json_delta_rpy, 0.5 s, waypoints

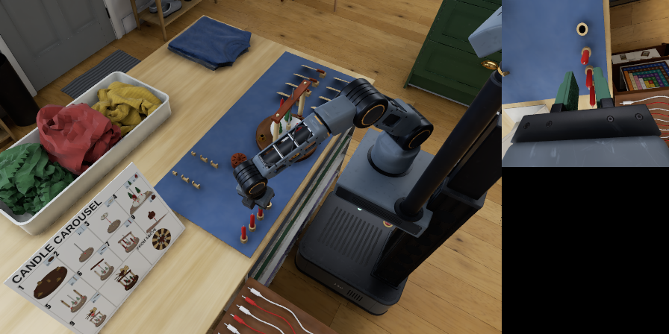R 345 428 151, 0 -25 -97, -100 0 0, 26. Base. Camera 66 910 1083, 32 -50 -81, -84 -54 0

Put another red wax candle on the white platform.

{"arm": {"position": {"x": 0.9, "y": -16.8, "z": -61.9}, "rotation": {"roll": 0.4, "pitch": 0.2, "yaw": 0.0}}, "base": {"forward": 0.1, "left": 0.0, "turn_left": 0.0}}
